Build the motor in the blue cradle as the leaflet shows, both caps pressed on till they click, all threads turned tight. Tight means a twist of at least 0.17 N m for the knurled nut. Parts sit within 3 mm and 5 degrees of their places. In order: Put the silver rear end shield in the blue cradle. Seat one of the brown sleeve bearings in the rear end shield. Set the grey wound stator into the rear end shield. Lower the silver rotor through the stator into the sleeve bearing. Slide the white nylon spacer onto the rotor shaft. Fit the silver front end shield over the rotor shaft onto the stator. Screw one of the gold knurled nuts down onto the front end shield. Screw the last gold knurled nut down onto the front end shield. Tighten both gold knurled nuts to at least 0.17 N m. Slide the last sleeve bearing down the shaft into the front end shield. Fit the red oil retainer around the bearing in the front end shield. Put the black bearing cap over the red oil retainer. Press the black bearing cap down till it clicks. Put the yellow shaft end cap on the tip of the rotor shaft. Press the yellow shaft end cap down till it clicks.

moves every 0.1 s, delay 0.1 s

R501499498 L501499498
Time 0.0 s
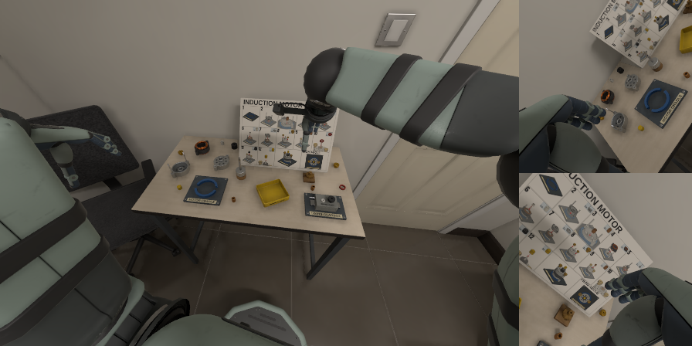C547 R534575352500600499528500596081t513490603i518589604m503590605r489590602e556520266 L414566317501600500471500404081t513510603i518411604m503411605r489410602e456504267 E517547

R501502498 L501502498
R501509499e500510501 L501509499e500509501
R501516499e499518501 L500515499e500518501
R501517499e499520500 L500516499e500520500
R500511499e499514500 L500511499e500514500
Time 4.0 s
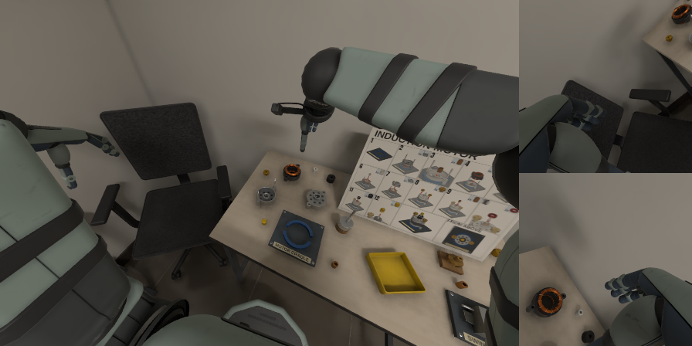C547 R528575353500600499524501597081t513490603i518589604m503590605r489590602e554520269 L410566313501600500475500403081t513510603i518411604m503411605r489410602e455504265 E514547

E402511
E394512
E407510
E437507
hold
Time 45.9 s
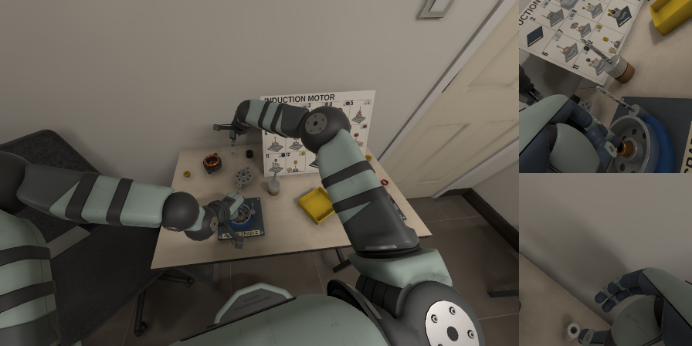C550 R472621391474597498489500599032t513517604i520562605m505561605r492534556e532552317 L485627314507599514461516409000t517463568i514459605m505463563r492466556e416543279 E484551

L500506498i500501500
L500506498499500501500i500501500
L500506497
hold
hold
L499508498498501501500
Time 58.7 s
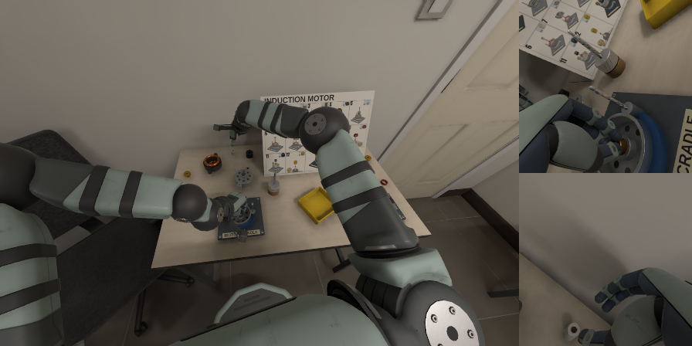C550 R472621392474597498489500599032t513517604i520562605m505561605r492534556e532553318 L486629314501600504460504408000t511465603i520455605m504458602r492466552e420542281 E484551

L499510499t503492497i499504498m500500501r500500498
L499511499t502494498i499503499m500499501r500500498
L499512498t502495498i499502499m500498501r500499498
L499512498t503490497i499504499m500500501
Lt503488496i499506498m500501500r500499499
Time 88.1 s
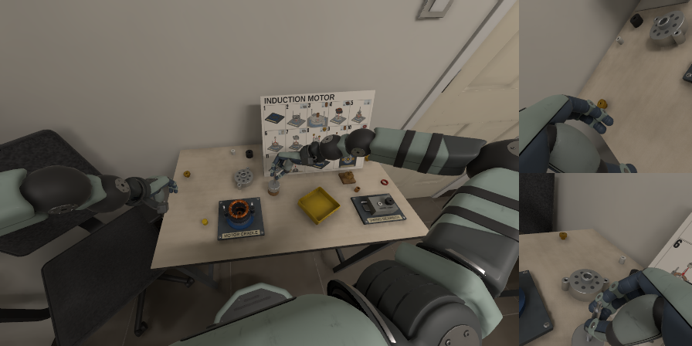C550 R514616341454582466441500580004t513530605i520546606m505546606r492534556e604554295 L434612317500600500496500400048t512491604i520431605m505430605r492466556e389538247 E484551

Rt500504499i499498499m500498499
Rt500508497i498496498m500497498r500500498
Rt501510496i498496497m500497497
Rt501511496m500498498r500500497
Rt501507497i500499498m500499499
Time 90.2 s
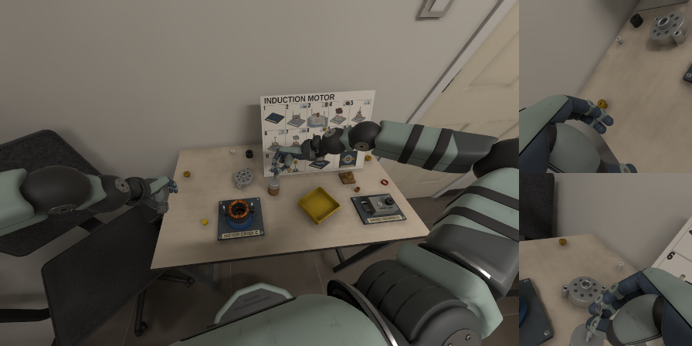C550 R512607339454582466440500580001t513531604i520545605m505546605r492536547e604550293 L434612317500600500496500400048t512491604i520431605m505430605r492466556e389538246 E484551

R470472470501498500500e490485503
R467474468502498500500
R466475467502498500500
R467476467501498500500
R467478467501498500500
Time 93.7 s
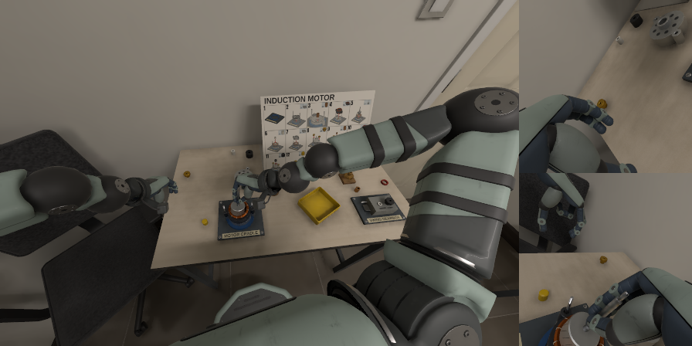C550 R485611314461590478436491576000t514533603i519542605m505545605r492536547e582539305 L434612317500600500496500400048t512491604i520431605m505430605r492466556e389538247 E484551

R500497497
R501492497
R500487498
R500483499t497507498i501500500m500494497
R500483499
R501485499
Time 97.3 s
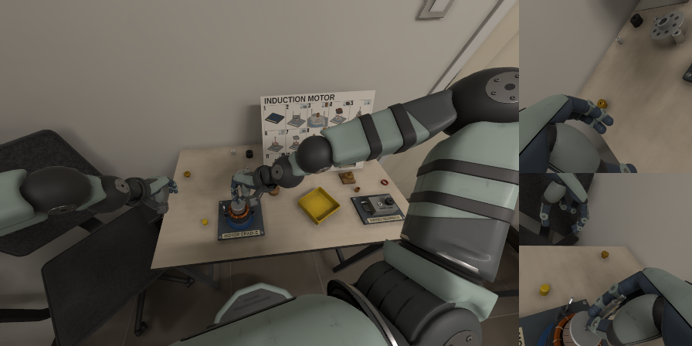C550 R484610314472593478435498576000t512531604i519541604m505546605r492536547e575531303 L434612317500600500496500400048t512491604i520431605m505430605r492466556e389538247 E484551

R501507500
R501508500
R501511499
R500513499
R500513499e497512509
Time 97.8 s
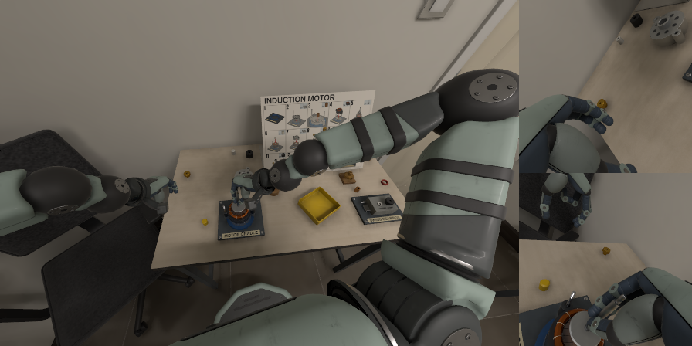C550 R484615314472593478435498576000t512532604i519541604m505546605r492536547e574534306 L434612317500600500496500400048t512491604i520431605m505430605r492466556e389538247 E484551

R501512499
R501509499
hold
hold
R501502499
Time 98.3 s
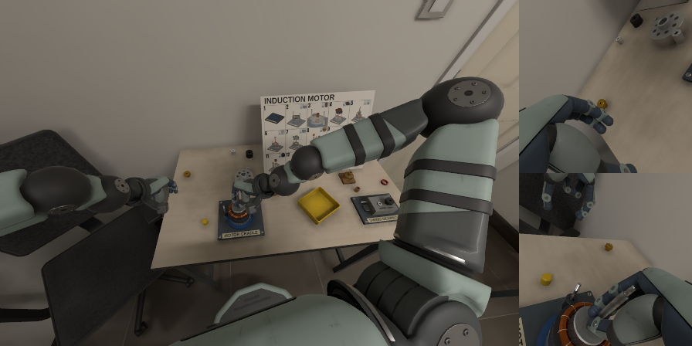C550 R484618314471593479435497576000t512531604i519541604m505545605r492536547e574536308 L434612317500600500496500400048t512491604i520431605m505430605r492466556e389538247 E484551

hold
R501500498502500499500
R501499497504500498500
R500498496507500497500
R499498494508500496500
hold
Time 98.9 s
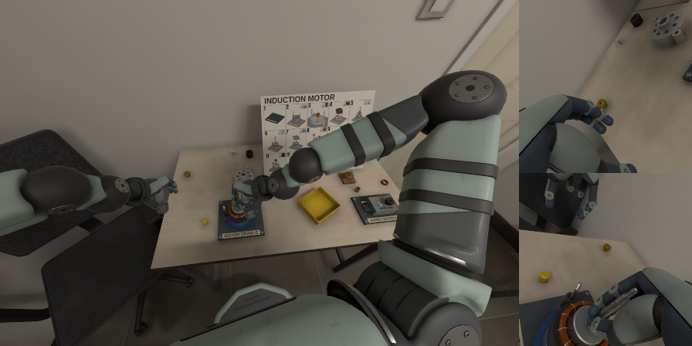C550 R484618313475596487435494576000t512532604i519541604m505545605r492536547e569532306 L434612317500600500496500400048t512491604i520431605m505430605r492466556e389538247 E484551

hold
hold
Rt500508498i500499500
R501498499
hold
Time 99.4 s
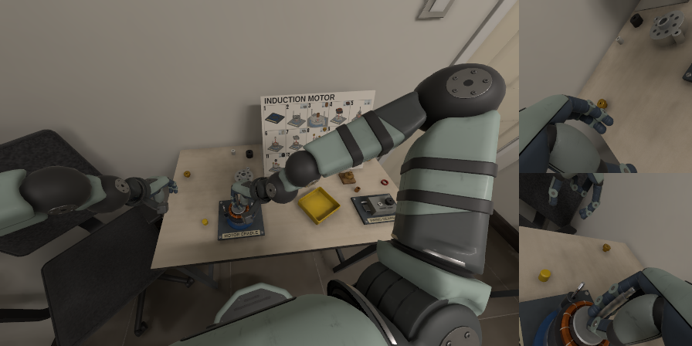C550 R484618313476596488435493576000t512532604i519542605m505545605r492536547e568532306 L434612317500600500496500400048t512491604i520431605m505430605r492466556e389538247 E484551

R501499499
R501502499
R501504499
R500505499
R500503499
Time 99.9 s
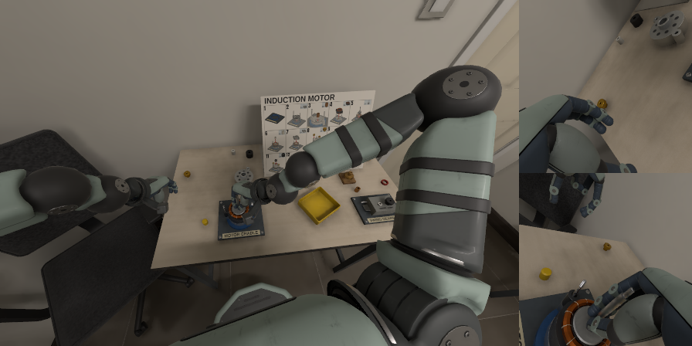C550 R484619313476596488435493576000t512532604i519542605m505546605r492536547e568533307 L434612317500600500496500400048t512491604i520431605m505430605r492466556e389538247 E484551

hold
hold
Rt501507497
hold
R501499499
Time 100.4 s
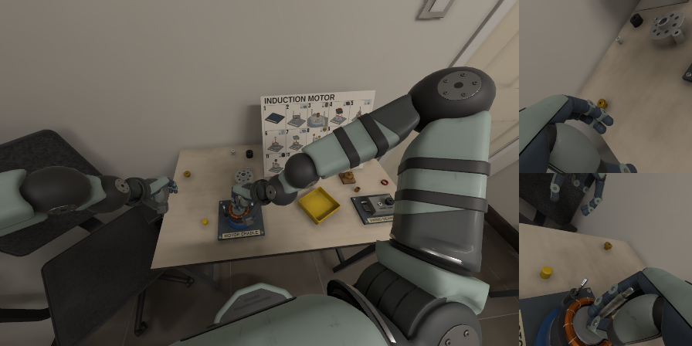C550 R484620313476596488435493576000t512532604i519542605m505545605r492536547e568533308 L434612317500600500496500400048t512491604i520431605m505430605r492466556e389538247 E484551

hold
hold
R501498499
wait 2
R501500499
R501502499
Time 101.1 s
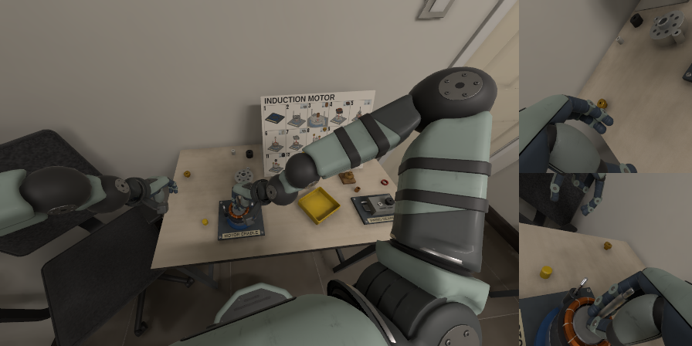C550 R484620313476596488435493576000t513532604i519542605m505545605r492536547e568533308 L434612317500600500496500400048t512491604i520431605m505430605r492466556e389538247 E484551

R500503499
R500502499
hold
hold
R501499498
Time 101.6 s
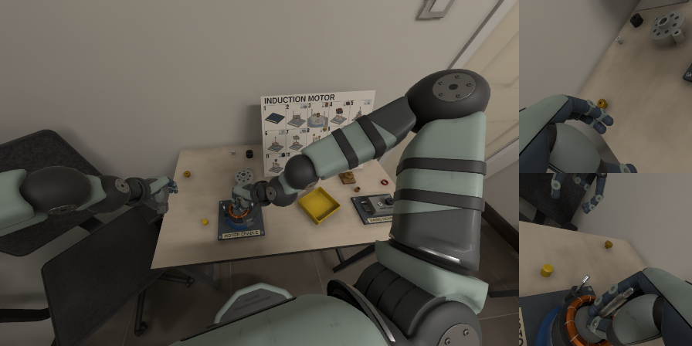C550 R484621313476596488435493576000t513532604i519542605m505545605r492536547e567534308 L434612317500600500496500400048t512491604i520431605m505430605r492466556e389538247 E484551

hold
R501500499t500505498m500496498
Rt500502500i500499500m500499500
Rt500499500i500501500m500501500
hold
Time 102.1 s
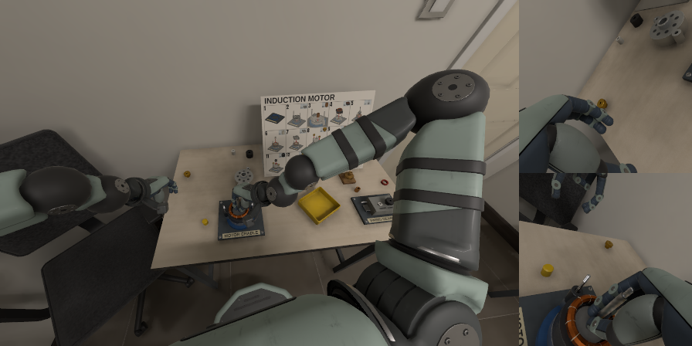C550 R484621313476596488435493576001t513531604i520542605m505546606r492536547e568534308 L434612317500600500496500400048t512491604i520431605m505430605r492466556e389538247 E484551

Rt500499500i500501500m500501500
Rt500499500i500502500m500501500
Rt500497500i500504500m500503500
Rt500494500i501510500m500507499r500499502
Rt500495500i500512500m500507499r500498505
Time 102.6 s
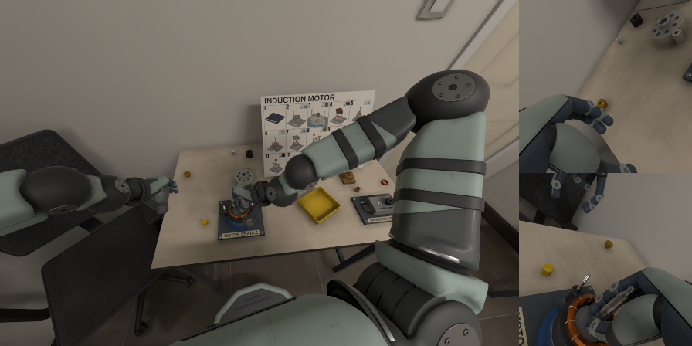C550 R484621313476596488435493576009t512528604i520547605m505550605r492536548e568534308 L434612317500600500496500400048t512491604i520431605m505430605r492466556e389538247 E484551

Rt500498500i500511500m500504500r500498506
Ri500503500
Rr500500503
Ri500497500m500499500r500500502
Rr500500502
hold
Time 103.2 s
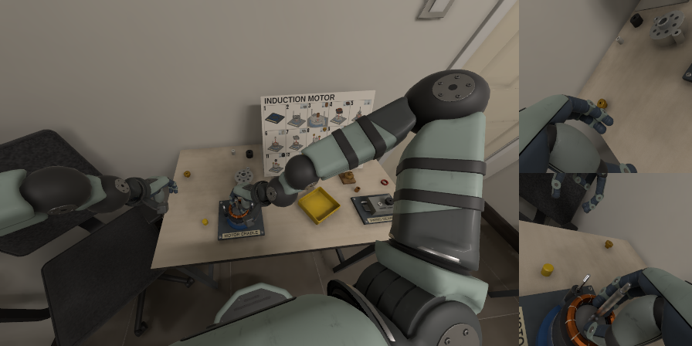C550 R484621313476596488435493576016t513525604i520554605m505554605r492534555e568534308 L434612317500600500496500400048t512491604i520431605m505430605r492466556e389538247 E484551

R500497499t500497500i500503500m501503500
R500488499t500493500i500506500m501506500
R500476499t500492500i500508500m500507500
R500463498m500505500
R500454501500501500500
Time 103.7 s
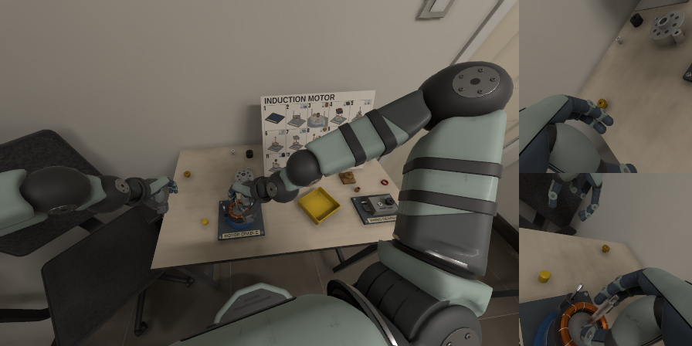C550 R484613313476596488435493576030t512518604i520561605m505560605r492534555e570528303 L434612317500600500496500400048t512491604i520431605m505430605r492466556e389538247 E484551

R499456512500503500500
R497469526500505500500
R495490540499508499500e493504507
R494510548499510499500
R493520551499511499500
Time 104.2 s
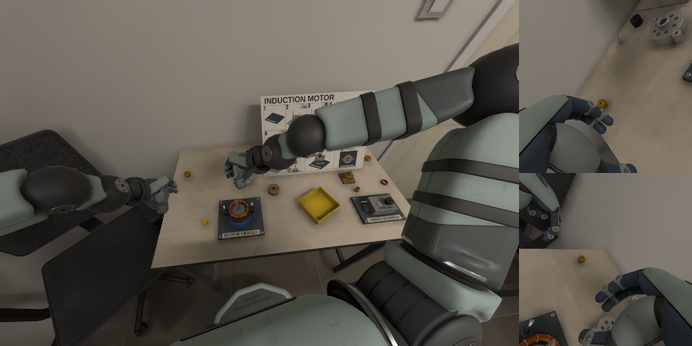C550 R482602328476596490444495582032t512517604i520562605m505561605r492534555e570525301 L434612317500600500496500400048t512491604i520431605m505430605r492466556e389538247 E484551

R493520551500511499500
R493520550500512499500
R494519549499512500500
R494519550499512500500
R494520551499512500500
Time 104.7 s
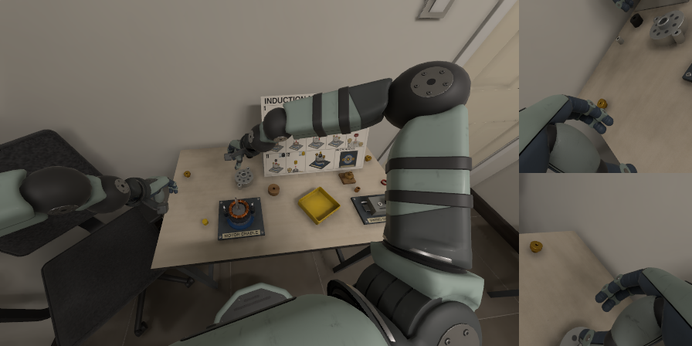C550 R478612356475597493462497592032t512517604i520562605m505561605r492534555e557534310 L434612317500600500496500400048t512491604i520431605m505430605r492466556e389538247 E484551

R493520551500512500500
R493520551500512500500
R494518549500511500500
R494517547499511500500
R495515540499509500500
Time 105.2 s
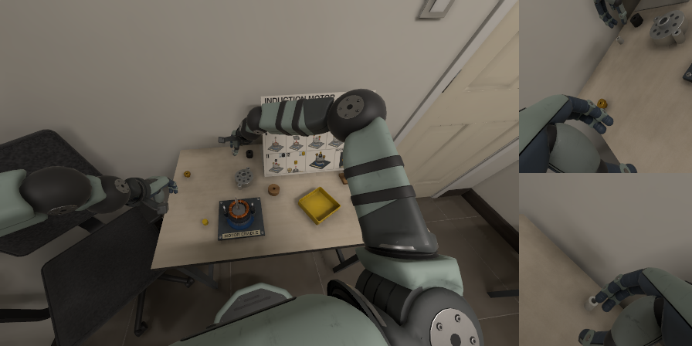C550 R474623382475597496482500598032t512517604i520562605m505561605r492534555e540547317 L434612317500600500496500400048t512491604i520431605m505430605r492466556e389538246 E484551

R496511530500507500500
R499505516501504500500
R501500505501502500500
hold
hold
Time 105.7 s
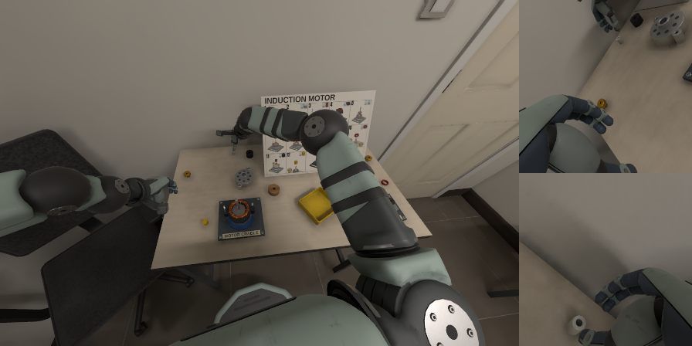C550 R473626391475597497489500599032t512517604i520562605m505561605r492534555e533554318 L434612317500600500496500400048t512491604i520431605m505430605r492466556e389538246 E484551

R498510499
R495520500
R495523500
R499518500
R501511499
